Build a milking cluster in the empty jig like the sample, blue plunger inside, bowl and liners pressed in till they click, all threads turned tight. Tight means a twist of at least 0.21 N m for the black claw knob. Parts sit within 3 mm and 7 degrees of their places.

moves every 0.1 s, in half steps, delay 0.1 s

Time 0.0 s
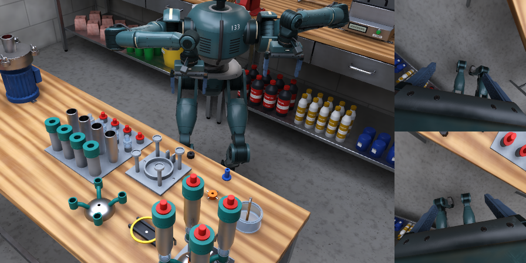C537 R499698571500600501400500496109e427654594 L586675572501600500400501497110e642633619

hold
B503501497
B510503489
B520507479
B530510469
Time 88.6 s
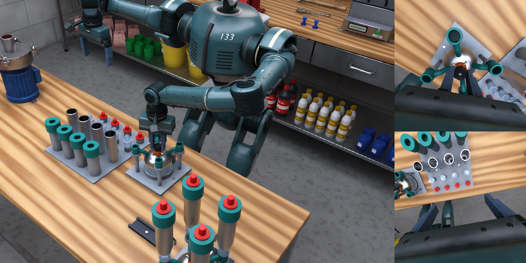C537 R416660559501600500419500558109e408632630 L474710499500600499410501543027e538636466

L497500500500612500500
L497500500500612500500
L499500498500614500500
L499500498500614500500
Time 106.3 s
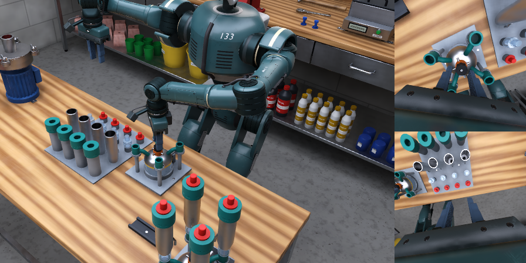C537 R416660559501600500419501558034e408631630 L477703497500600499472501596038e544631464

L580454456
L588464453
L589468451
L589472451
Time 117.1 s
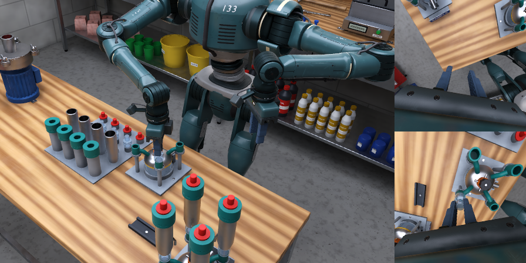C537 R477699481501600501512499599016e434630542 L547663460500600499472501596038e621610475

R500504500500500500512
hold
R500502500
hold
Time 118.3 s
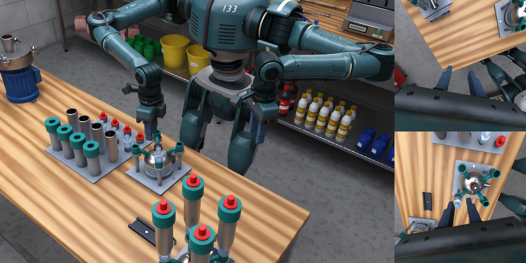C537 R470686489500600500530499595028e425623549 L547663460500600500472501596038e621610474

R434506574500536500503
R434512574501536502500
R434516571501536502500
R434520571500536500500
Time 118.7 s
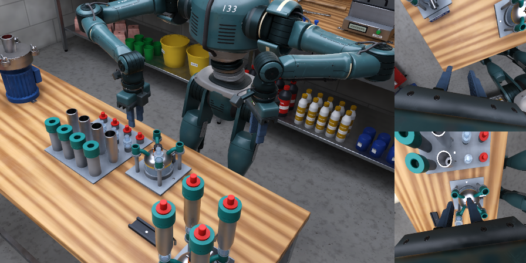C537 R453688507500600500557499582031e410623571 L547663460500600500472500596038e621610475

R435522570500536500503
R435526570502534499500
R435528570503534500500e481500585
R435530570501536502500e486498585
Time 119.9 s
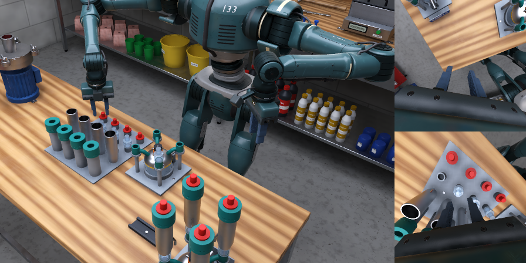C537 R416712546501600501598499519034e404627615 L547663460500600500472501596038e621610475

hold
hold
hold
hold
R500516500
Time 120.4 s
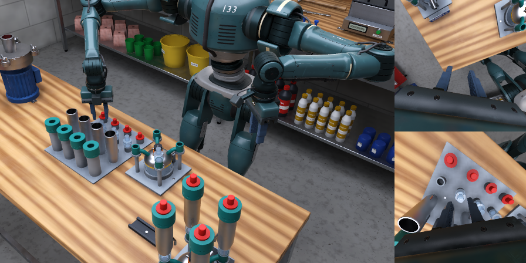C537 R415716548501600501599499514034e405629615 L547663460500600500472501596038e621610474

R500532500500502500500
R500538500
R500534497498500501500
R500520500
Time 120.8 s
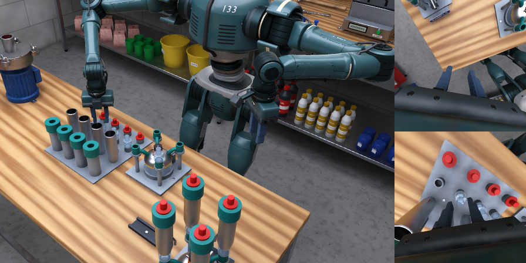C537 R415721547501600501599499513034e405631613 L547663460500600500472501596038e621610474

R500506500
hold
R500500500500500500466
hold
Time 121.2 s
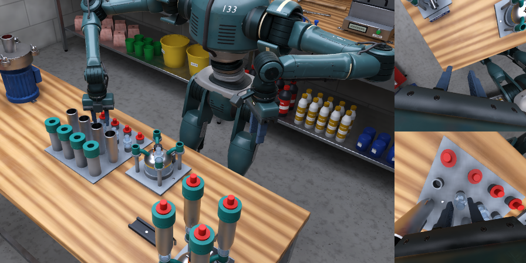C537 R415724547500600500599500513034e405632613 L547663460500600500472501596038e621610474

hold
hold
hold
hold
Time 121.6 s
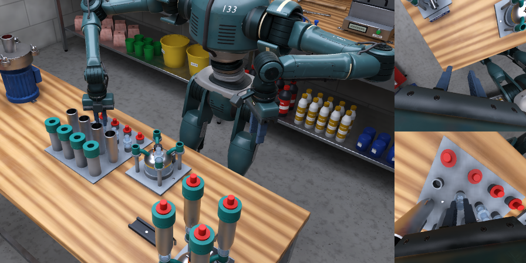C537 R415724547500600500599500513015e405632613 L547663460500600500472501596038e621610474

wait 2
R500472500
R503442497
R515420490
R532412482e494468499
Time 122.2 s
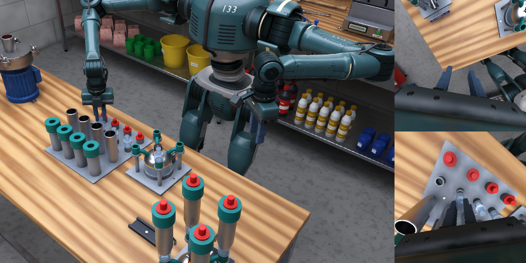C537 R417713547500600500599500513015e405629615 L547663460500600500472501596038e621610474

R550418470
R568432461
R581448453
R585458450
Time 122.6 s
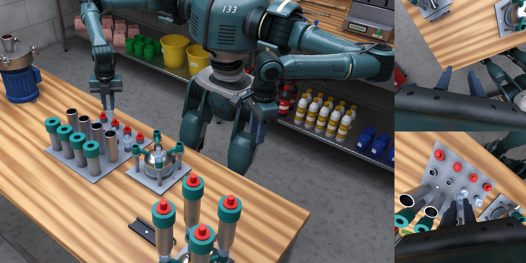C537 R428699540500600500599500513015e404625611 L547663460500600500472501596038e621610474

R588466447
R590472446
R590476446e514496402
R590480446
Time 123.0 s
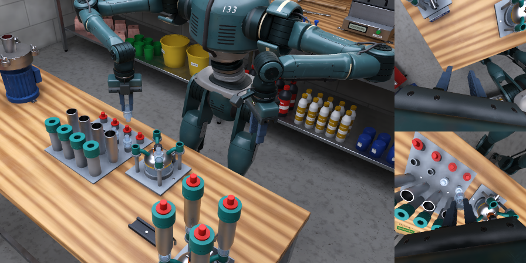C537 R448692529500600501599500513015e404626592 L547663460500600499472501596038e621610474

R593484446
R593486446
R591488445
R591492445
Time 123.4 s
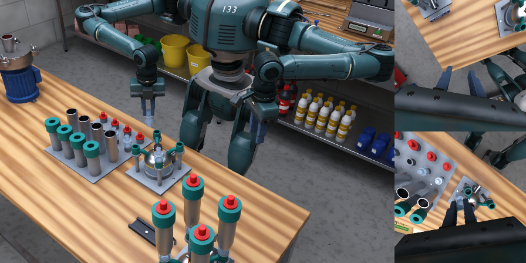C537 R471688515500600501599500513015e414627564 L547663460500600499472501596038e621610474

R594498445
R591502447
R573510457
R552516469
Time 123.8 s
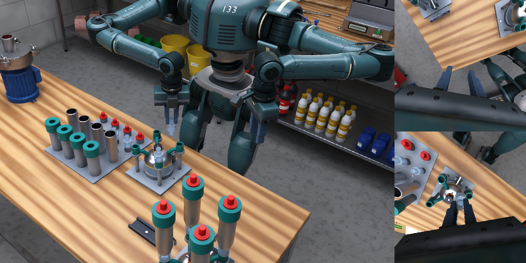C537 R488688505500600501599500513015e425628550 L547663459500600500472501596038e621610474

R526512484
R506504495
hold
hold
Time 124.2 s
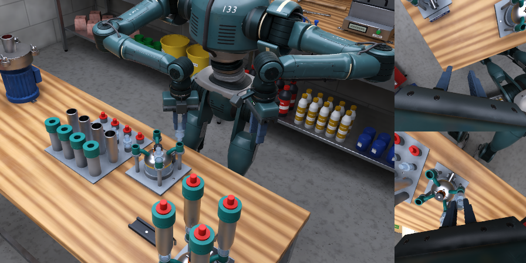C537 R493690502500600501599500513015e431630545 L547663460500600500472501596038e621610474

hold
R500512500498500501500
R501524502
R501530502
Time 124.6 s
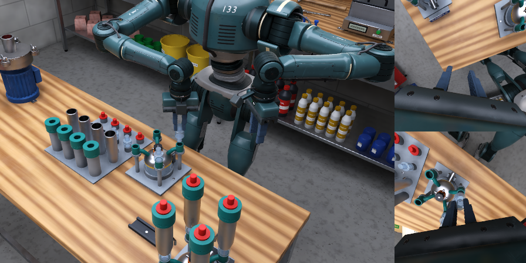C537 R493691502500600500599500513015e431630545 L547663460500600500472501596038e621610474

R500530500499500498500
R499530498
R500528500
R500516500
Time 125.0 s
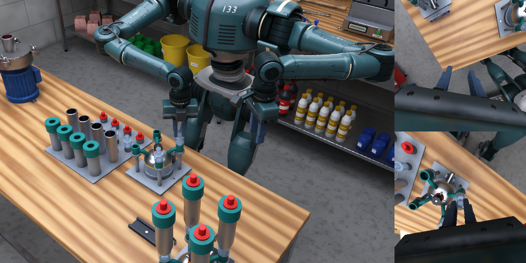C537 R493698502501600500599500513015e431634546 L547663460500600500472501596038e621610474

hold
hold
R500504500500500500512
hold
hold
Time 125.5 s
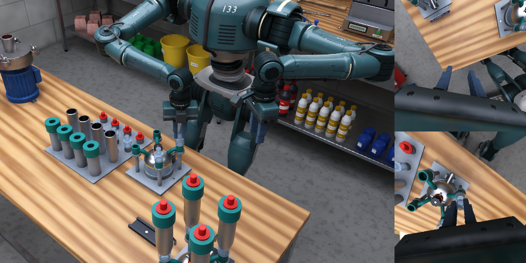C537 R493699502500600500599500513023e431635546 L547663460500600500472501596038e621610474

hold
R500486500
R500462500
R487448506500502500500
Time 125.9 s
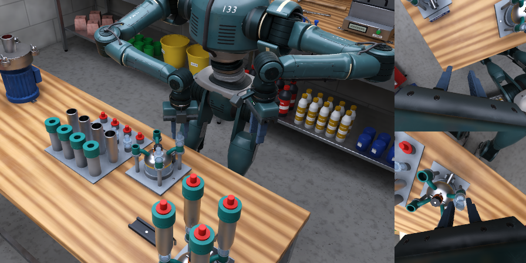C537 R493698502500600500599500513027e431635546 L547663460500600500472501596038e621610474

R468446518500506500500
R445462531500508500500
R426488542500508500500
R415510548500508500503
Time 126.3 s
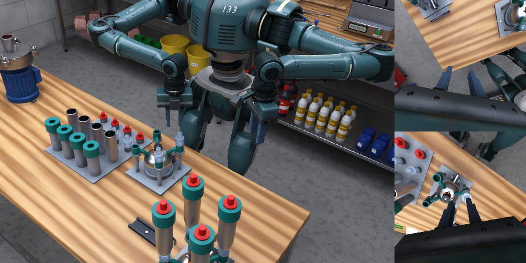C537 R484688507500600499600500509027e421629554 L547663460500600500472501596038e621610475

R414522549502508499500
R415530548503510500500e450496581
R415534548501510502500e458498582
R417536546500508500503
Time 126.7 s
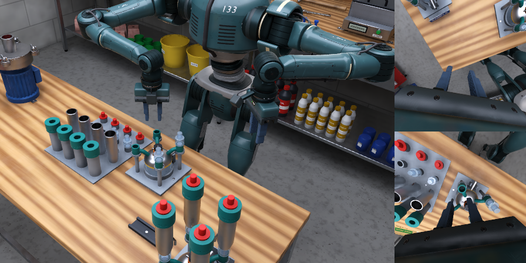C537 R468692516501600500600499503030e412629568 L547663460500600500472500596038e621610475

R418540545500508500500
R418542545501510502500
R420544544501510502500
R421548543500510500500
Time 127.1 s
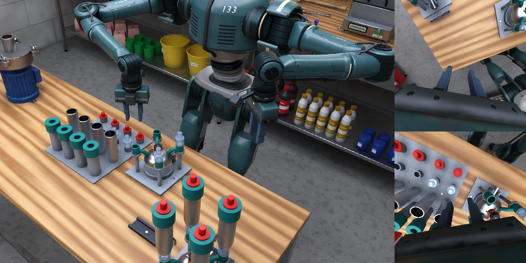C537 R447702527500600500600500495033e405631591 L547663460500600500472501596038e621610475

R424550543500508500500
R434550535500508500500
R452546526500506500500
R471532515500504500500
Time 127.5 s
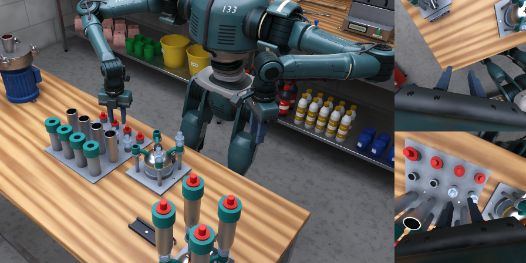C537 R432713536501600500599499489033e404632602 L547663460500600500472501596038e621610475

R489514506
hold
hold
hold
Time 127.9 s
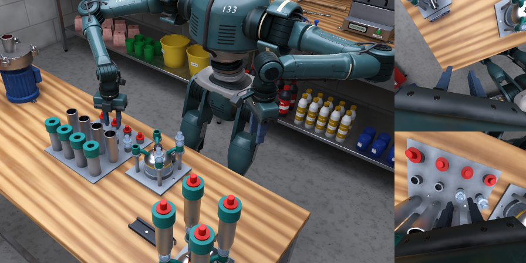C537 R429716537501600500599499488033e404633603 L547663460500600500472501596038e621610474

hold
R499516498
R499530498e503510488
R500536500503500500500e503512485
R500534500e503512488
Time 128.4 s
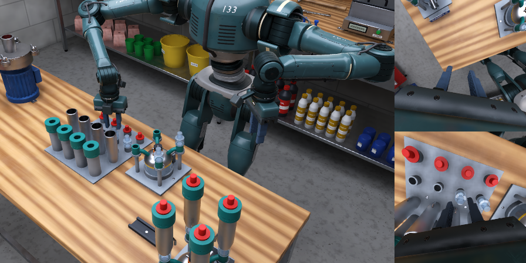C537 R429720537501600500599499488033e405635601 L547663460500600500472501596038e621610474

R500522500e502508493
hold
hold
R500500500500500500466
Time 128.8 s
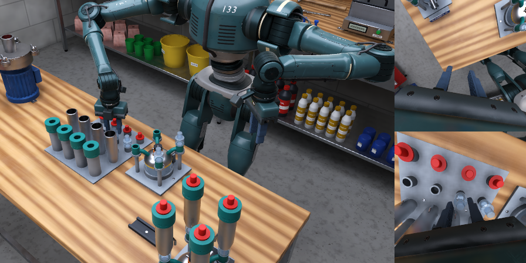C537 R429724537501600501599500488033e405636600 L547663460500600499472501596038e621610474

hold
hold
hold
hold
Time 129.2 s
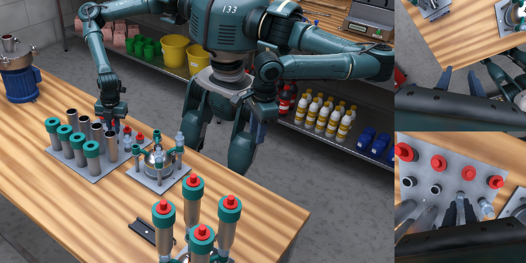C537 R429724537501600501599500488016e405636600 L547663460500600500472501596038e621610474

hold
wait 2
R500474500
R502444499
R507420492
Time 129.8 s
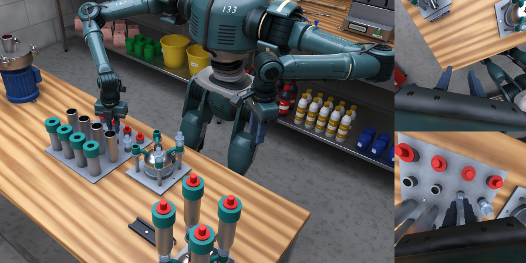C537 R429720537500600501599500488016e405633602 L547663459500600500472501596038e621610474

R513406482
R522408464
R533418448500500500500e498474450
R543434435e504476428
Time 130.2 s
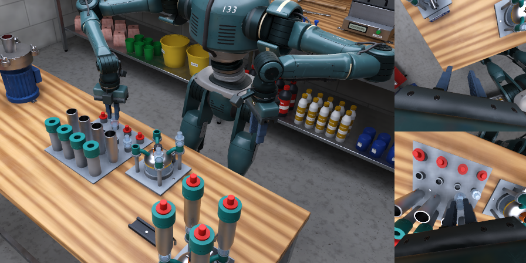C537 R433701531500600501599500488016e404627597 L547663460500600500472501596038e621610475

R548446426
R553458419
R556470417
R556480414
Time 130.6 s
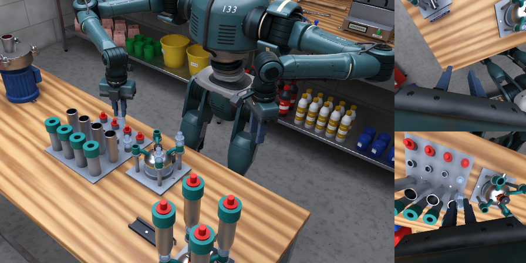C537 R444690515500600501599500488016e408625577 L547663460500600499472501596038e621610474

R553490416
R543504432
R532516454
R517514476
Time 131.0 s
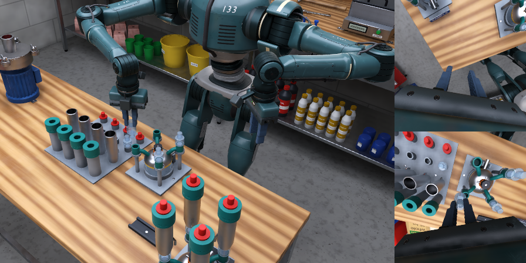C537 R455689499500600501599500488016e415626561 L547663459500600500472501596038e621610474

hold
hold
hold
R498514501
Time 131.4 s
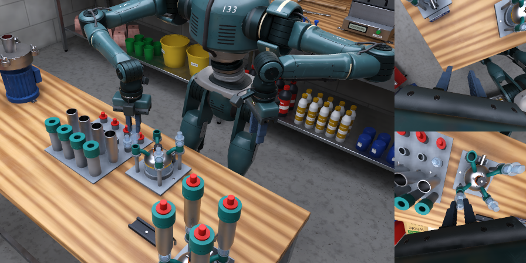C537 R456690497500600501599500488016e416627560 L547663460500600500472501596038e621610474

R498526501
R498530501
R500530500498500501500
R500528500
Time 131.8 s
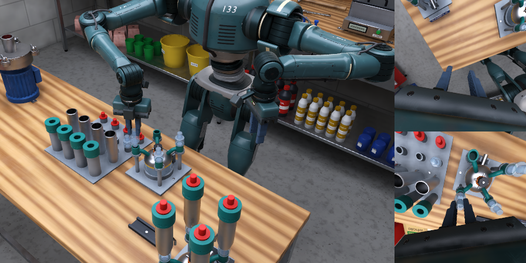C537 R456694497500600501599500488016e416629561 L547663460500600500472501596038e621610474

R498526501
R500516500
hold
hold
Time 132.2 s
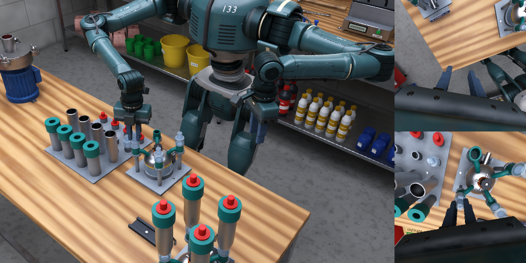C537 R456699497500600500599500488016e417631561 L547663460500600499472501596038e621610475

R500502500500500500512
hold
R499502498
hold
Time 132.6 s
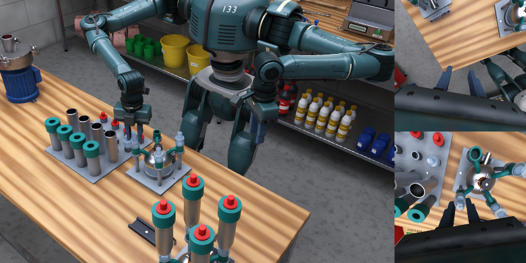C537 R456700497500600500599500488028e417631561 L547663460500600500472501596038e621610474

R500486500
R500462500
R494450512
R488456533
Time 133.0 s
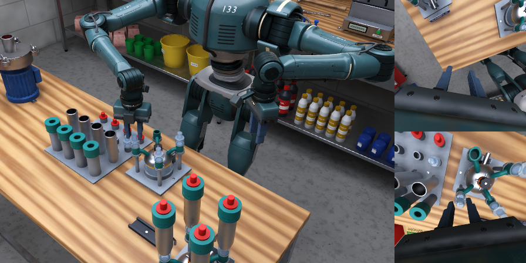C537 R456694497500600500599500488028e416628562 L547663459500600500472501596038e621610474

R475480556500500500503
R469508576
R465536584502500499503e466504579
R467552580
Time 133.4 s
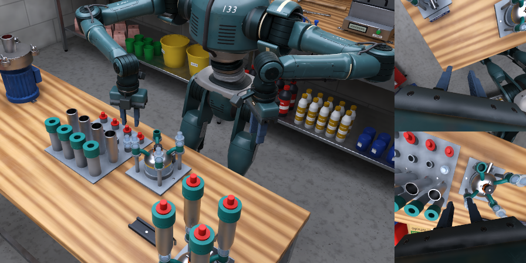C537 R451691508500600500599500488031e410627571 L547663460500600500472500596038e621610474

R471566569
R477578557
R483580542
R490570523
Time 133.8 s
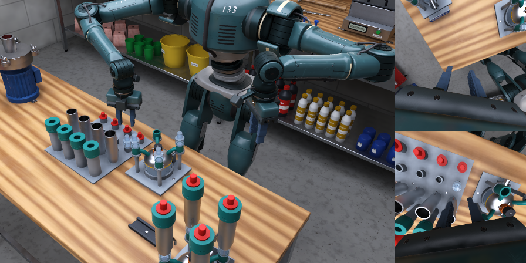C537 R445705524500600500599500488034e406631586 L547663460500600500472501596038e621610475

R496546508
R498520501
hold
hold
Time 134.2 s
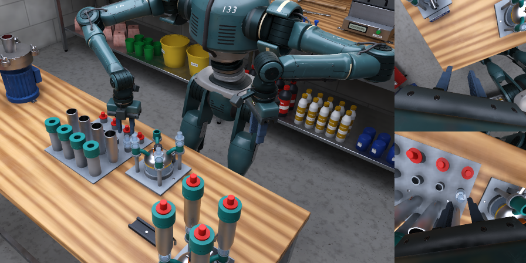C537 R443716527500600500599500488034e407636588 L547663459500600500472501596038e621610474

R502514499
R502530499
R502538499500500497500
R500536500
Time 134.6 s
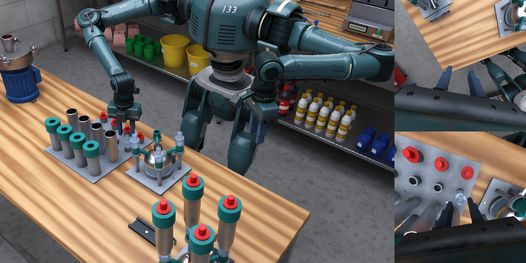C537 R443720527501600500599500488034e408638587 L547663460500600500472501596038e621610474

R500522500500502500500
hold
hold
R499500498500500500466
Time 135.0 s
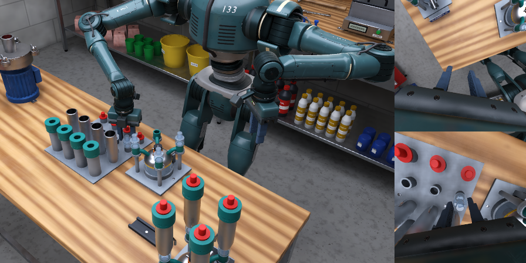C537 R444724527501600501599499487034e408640587 L547663460500600500472501596038e621610474

hold
hold
hold
hold
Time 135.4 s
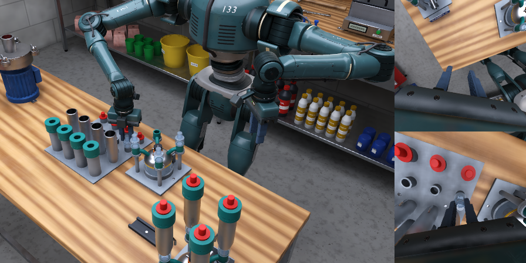C537 R443724526501600501599499487016e408640587 L547663460500600500472501596038e621610474

hold
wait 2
R500476500
R501450502
R509428498e488462502
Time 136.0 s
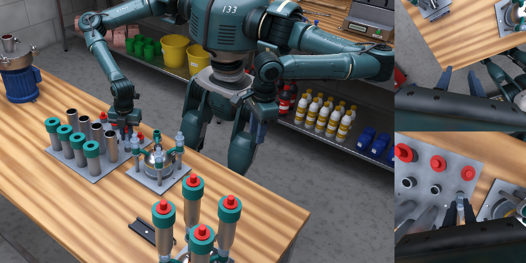C537 R443722526501600500599499487016e408639587 L547663460500600500472501596038e621610474

R516416495
R532412489
R550418486
R562428481
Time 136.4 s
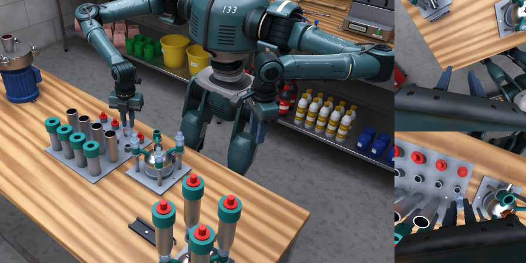C537 R449702525501600500599499487016e406630584 L547663460500600500472501596038e621610474

R571438479
R576450477
R576464477
R561486480
